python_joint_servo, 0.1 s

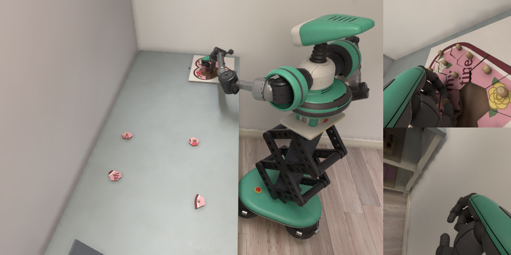R joints -16 29 64 117 71 -98 -42, 280 -521 884, 0 -1 -100, 95 30 0, 11, tips 18 29 106, 18 66 108, 6 43 74, -10 40 66, -21 39 60. L joints 78 15 -72 54 43 -54 34, 719 75 833, 7 5 -100, -98 17 -6, 1, tips 18 -34 107, 19 -57 108, 6 -44 67, -10 -42 59, -22 -40 54. Torso joints 225. Base. Camera -547 1158 1942, 57 -42 -70, -59 -80 0
right.servo_j([-0.277, 0.503, 1.119, 2.047, 1.247, -1.714, -0.736])
right.gripper.move(0.011)
right.move_thumb(0.018, 0.029, 0.106)
right.move_index(0.018, 0.066, 0.108)
right.move_middle(0.006, 0.043, 0.074)
right.move_ring(-0.010, 0.040, 0.066)
right.move_little(-0.021, 0.039, 0.060)
left.servo_j([1.357, 0.263, -1.263, 0.942, 0.742, -0.942, 0.598])
left.gripper.move(0.001)
left.move_thumb(0.018, -0.034, 0.107)
left.move_index(0.019, -0.057, 0.108)
left.move_middle(0.006, -0.044, 0.067)
left.move_ring(-0.010, -0.042, 0.059)
left.move_little(-0.022, -0.040, 0.054)
torso.move(0.225)
base.move(0.000, 0.000, 0.000)

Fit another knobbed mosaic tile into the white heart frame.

right.servo_j([-0.269, 0.490, 1.072, 2.096, 1.217, -1.693, -0.680])
right.move_little(-0.021, 0.039, 0.059)
left.servo_j([1.360, 0.256, -1.267, 0.934, 0.738, -0.948, 0.595])
left.gripper.move(0.000)
left.move_thumb(0.018, -0.035, 0.107)
left.move_index(0.019, -0.056, 0.108)
left.move_ring(-0.011, -0.041, 0.059)
left.move_little(-0.022, -0.040, 0.053)
